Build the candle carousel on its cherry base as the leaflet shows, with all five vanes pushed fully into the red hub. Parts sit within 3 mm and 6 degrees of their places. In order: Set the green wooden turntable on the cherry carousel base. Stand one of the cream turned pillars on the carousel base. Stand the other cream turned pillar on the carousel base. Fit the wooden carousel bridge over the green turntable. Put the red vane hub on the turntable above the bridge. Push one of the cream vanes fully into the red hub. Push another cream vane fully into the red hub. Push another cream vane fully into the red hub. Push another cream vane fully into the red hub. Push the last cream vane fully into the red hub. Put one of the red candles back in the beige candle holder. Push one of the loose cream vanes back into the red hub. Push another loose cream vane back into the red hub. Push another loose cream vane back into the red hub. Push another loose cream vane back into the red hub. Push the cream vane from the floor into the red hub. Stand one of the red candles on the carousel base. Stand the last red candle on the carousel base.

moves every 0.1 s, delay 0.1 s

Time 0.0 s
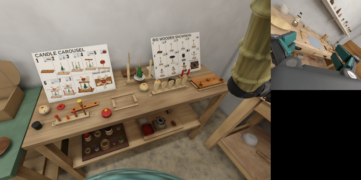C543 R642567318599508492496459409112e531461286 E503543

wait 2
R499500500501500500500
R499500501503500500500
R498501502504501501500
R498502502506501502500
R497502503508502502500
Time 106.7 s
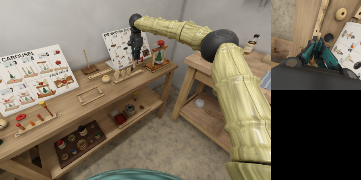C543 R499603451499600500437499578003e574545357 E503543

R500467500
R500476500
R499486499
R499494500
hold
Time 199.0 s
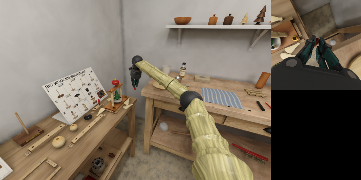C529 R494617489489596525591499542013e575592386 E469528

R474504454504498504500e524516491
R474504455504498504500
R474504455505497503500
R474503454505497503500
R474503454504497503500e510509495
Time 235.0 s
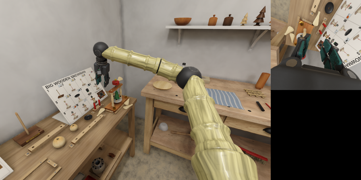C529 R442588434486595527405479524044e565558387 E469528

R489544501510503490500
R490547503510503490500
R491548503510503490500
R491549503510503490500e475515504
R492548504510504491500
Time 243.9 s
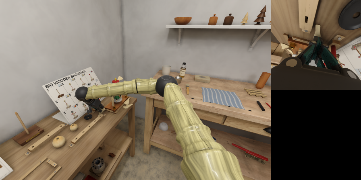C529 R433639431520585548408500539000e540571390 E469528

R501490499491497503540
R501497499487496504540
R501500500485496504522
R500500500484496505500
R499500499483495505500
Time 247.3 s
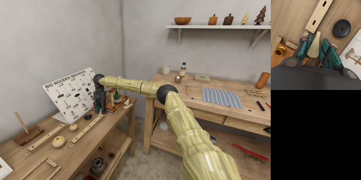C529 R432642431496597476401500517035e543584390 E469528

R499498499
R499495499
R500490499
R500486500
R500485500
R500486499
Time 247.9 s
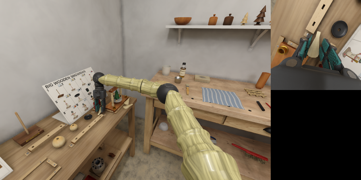C529 R432638430496597476401500517035e543582390 E469528

R500489499e500498500
R500492500e500502500
hold
hold
hold
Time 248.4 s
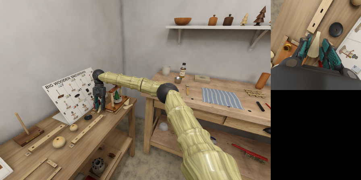C529 R432634431496597476401500517035e543582390 E469528

hold
R500493498501502501500
R501485496502505501500
R502473494503510502500
R503463492504514503500
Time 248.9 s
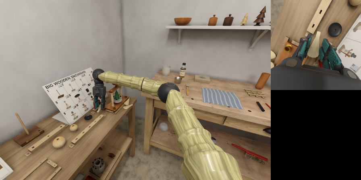C529 R432631430494597477402499520035e545581390 E469528

R504457491504517504500
R505456490504518504500
R506457491504517504500
R508460494504517503500e522486496
R512466498504517503500
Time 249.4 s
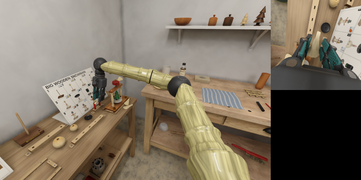C529 R435609425482598490413490549035e557570389 E469528

R516471502504517503500
R522477505505517504500
R527483509505517504500
R533491514504517503500
R537495519504517503500
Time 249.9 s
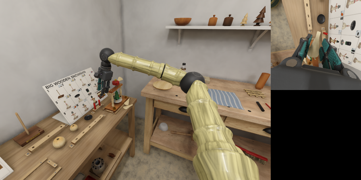C529 R446594427475597505435479573035e572565386 E469528

R539498520505517503500e537506490
R540499520505518503500
R540500520505518503500
R539500521505517503500
R537499522505517503500
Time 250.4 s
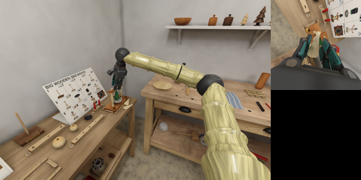C529 R467593438474594522464469588035e591566380 E469528

R534499525504517503500
R525499532505517503500e510504496
R513500536505517503500e497504502
R500501527504512502500
R492500514502506501500
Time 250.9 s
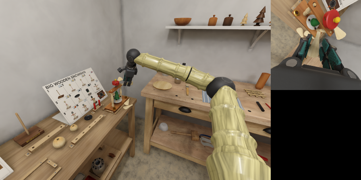C529 R483593455478590538496460592035e600568377 E469528

R492499504
R496499500
R499499499501500500500
hold
hold
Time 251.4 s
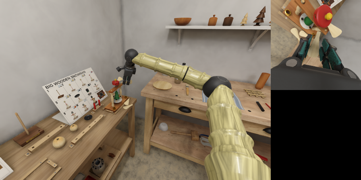C529 R480593459479589541502458591035e597567378 E469528

hold
hold
R498500500501499500500
R496500499504498501500
R494500499506498502500
R495500499506498502500
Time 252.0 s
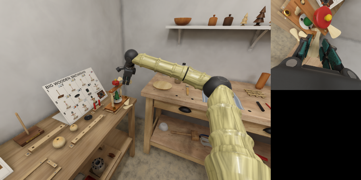C529 R480593458478587543501456590035e597568378 E469528

R495500499504499502500
R494500499
R494500500
R494501500
R494501500
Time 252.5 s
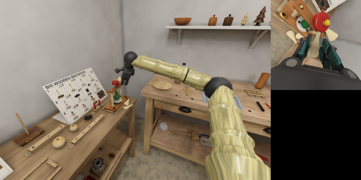C529 R477594458475584548501451587035e598568378 E469528

R494500500
R494500500
R494500499
R494500499
R494499499
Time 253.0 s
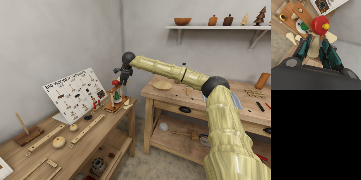C529 R474594459475584548501451587035e595568379 E469528

R495499500
R499499500
R503499499
hold
hold
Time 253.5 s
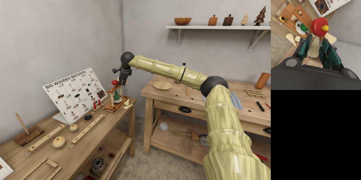C529 R473594459475584548501451587035e594568379 E469528

hold
R499500500501498500500
R500500501501496500500
R501500503501492500500
R500500504501489501500
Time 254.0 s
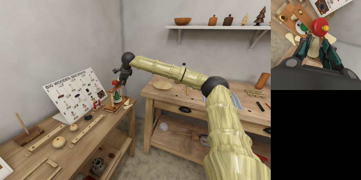C529 R473594459474584548498450587035e595568379 E469528

R500500505501487501500
R500500507501486501500e506508498
R500500507501485501500e504508499
R500500507501484501500e502507500
R499500507501484501500
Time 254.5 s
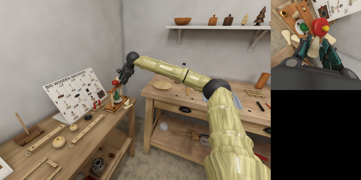C529 R473594462461582541477448583035e598571378 E469528

R498500506501485501500
R498500506501485501500
R498500507501484501500
R497500507500484501500
R496500506500484500500
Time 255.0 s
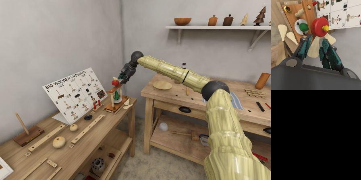C529 R472595466449581528455446571035e597574379 E469528

R495500506500484500500
R495500506500485500500
R495500506500485500500
R495500505501484500500
R494499505501484499500
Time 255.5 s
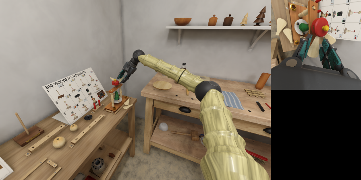C529 R470595470442581511436446554035e589575382 E469528

R494499505500485499500
R493500504500486500500
R494500503500487500500
R496500502500490499500
R496500502500494499517
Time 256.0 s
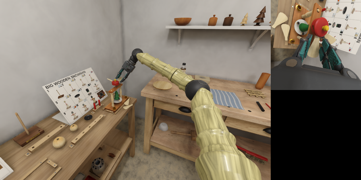C529 R467594473441581495423446534035e578575386 E469528

R498499500501497500500
hold
hold
hold
hold
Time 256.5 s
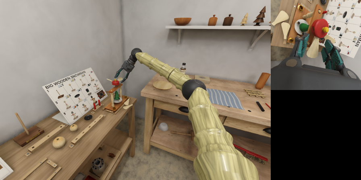C529 R467594473442581491421446528052e575575387 E469528

R503494501
R508488501
R511485499499503499500
R513488497497507499540
R512496493496511498540e519502494
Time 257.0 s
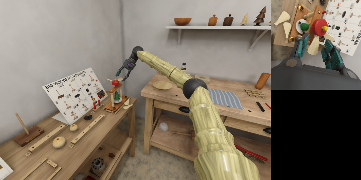C529 R470591473442581492421446530052e576573386 E469528

R510506490496515497540
R509510489495516497525
R509510488495516497500
R509509488495517496500
R509510488495517497500
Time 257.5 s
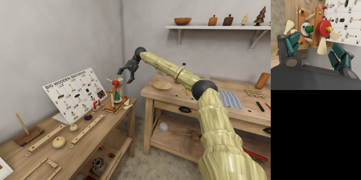C529 R476593469445584501430454555097e588574383 E469528

R509510488495516497500
R509511488494516496500
R508510489494517497500
R508510489495517497500
R509510489495516497500
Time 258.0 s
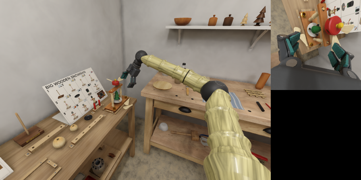C529 R481600463452588509450465579097e597574379 E469528

R508511489495516496500
R507512490495516496500
R507513490495517497500
R507514491495517497500
R506513492495516496500e502502499
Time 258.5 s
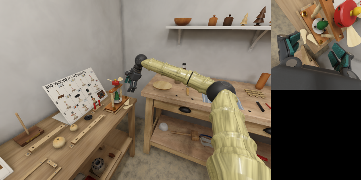C529 R486606457462591514477476594097e603573376 E469528

R505514492495516496500e502503499
R505514492495517496500e502503499
R506514491494517497500e502501499
R506515492495516497500
R506515492495516496500
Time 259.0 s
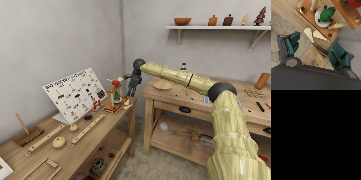C529 R489615453473595515507486599097e604574376 E469528

R506515491495517496500
R506514492495517497500
R506514492495516497500
R506515492495516496500
R505515491495517496500
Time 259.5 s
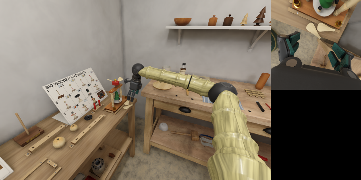C529 R493623449484598513538494592097e604574376 E469528

R505515491494517497500
R506514492494516497500
R506514492495516496500e497507502
R505514492495516496500e498506501
R502514494496515497500
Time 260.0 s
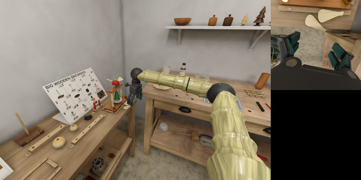C529 R497632444494600506565499576097e603576376 E469528

R498512496497512498500
R493512499497508498500
R489511503498504499500
R487510505
R488508505
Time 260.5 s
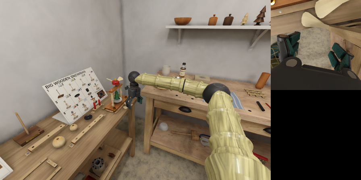C529 R495638443498600501579501562097e598577379 E469528

R492505504
R495502502
R497501500
hold
hold
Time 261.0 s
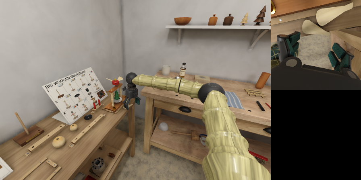C529 R491641445498600501579501562097e594577380 E469528

hold
R498500500
R497501501
R495503502
R493504503
R492504503
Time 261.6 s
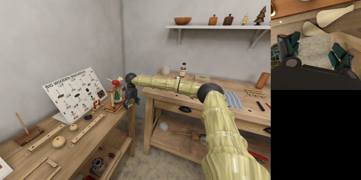C529 R489642446498600501579501562097e593577381 E469528

R492504503
R494503502
R497502501
R499500500
R499499500500501500500
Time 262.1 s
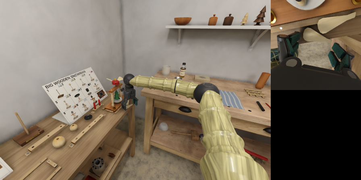C529 R486644447498600501579501562097e589578382 E469528

hold
hold
R500500499
R500502499
R500504499
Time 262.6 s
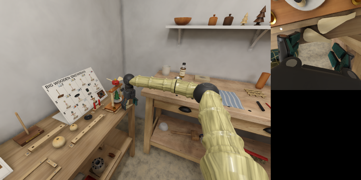C529 R486644447498600501579501561097e589578382 E469528

R500505499
R500504500
hold
R500500499
hold
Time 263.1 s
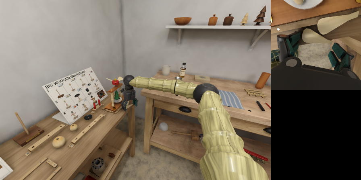C529 R486646447498600501579501561097e589579382 E469528

hold
R499499500501500499460
R499499500500500499460
R500499499500500500460
R500500499500500500490
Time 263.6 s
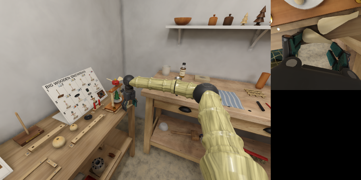C529 R486646447499600501579500561087e589579383 E469528

R500499499500500500490
R499496500500500500490
R502492499
R506490496
R510489494e511500496
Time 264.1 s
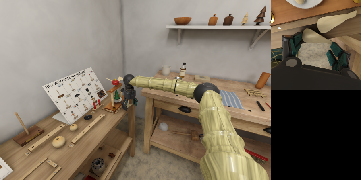C529 R487644447499600501579500561087e590578382 E469528

R512490493
R512493494
R509495495
R504496497
hold
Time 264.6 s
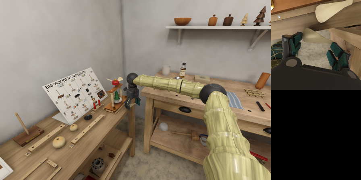C529 R493641444499600501579500561087e596578380 E469528

hold
hold
R496499495500497500500
R491499488500494500500
R482499479500489500500
R475499471500485500500
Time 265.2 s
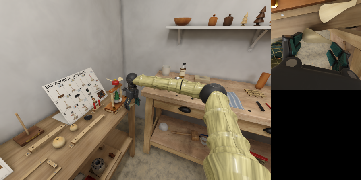C529 R491641442499600501576500565087e596577380 E469528

R472500467500483500500
R471500465500482500500e490501504
R471500465500481500500e488504505
R471500466500482500500
R470499466500482501500
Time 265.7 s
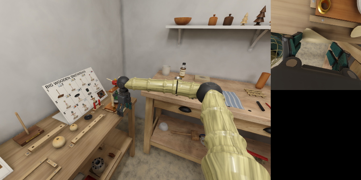C529 R477640424499600502551499586087e591577382 E469528

R470500465499482501500
R468499468499482500500
R467500471500482500500e477500507
R470502475500484500500e477503507
R476504480500487501500e482503505
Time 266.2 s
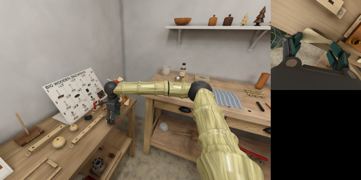C529 R460640406498600501519499598087e580576385 E469528

R485507489500492501500e489504503
R494512495e496507501
R498509499
R500506499500500500500
R499501500
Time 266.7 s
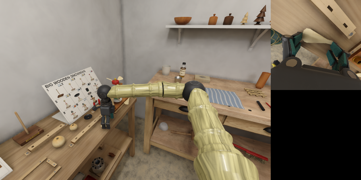C529 R453644400497600500506500600087e574577387 E469528

hold
hold
hold
R500500499
R500502499
R500503499
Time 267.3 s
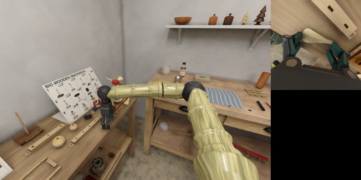C529 R453644401497600501506500600087e574578387 E469528

R500502500
R500501500
hold
hold
R500500499500500500513
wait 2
R500500500
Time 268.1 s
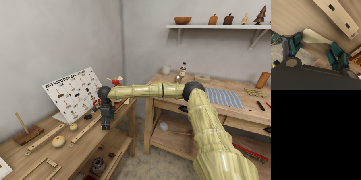C529 R453645400497600500506500600087e575578387 E469528

hold
hold
hold
hold
R499497500
R500492500
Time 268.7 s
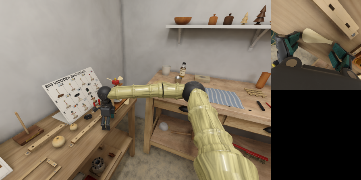C529 R453645401497600500506500600101e575578387 E469528

R501486500500502500460
R503480501501505501460
R505475503503510502460
R508473504503515503474
R509474505503517504500
